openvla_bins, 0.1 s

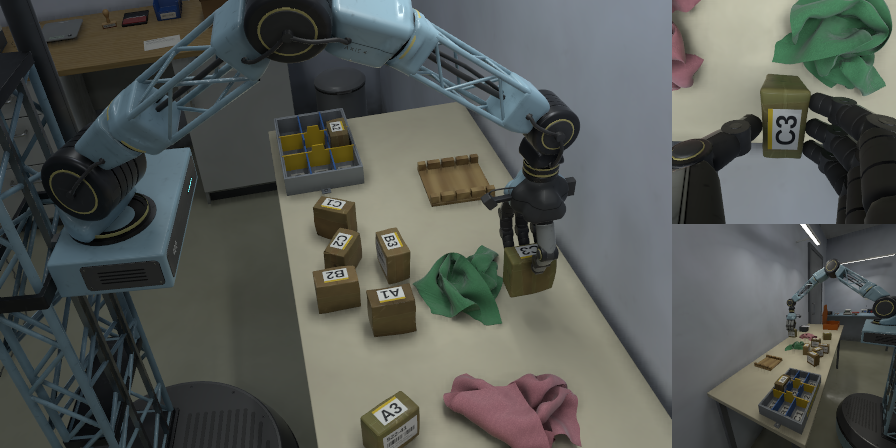R 365 49 1274, 9 77 63, -15 -61 77, 47, tips 0 -37 176, 30 34 178, 0 34 178, -30 34 178. Camera 1019, -9 -78 -61

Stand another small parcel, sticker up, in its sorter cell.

113 116 140 127 118 120 54 128 128 128 128 128 128 128 128 128 128 128 128
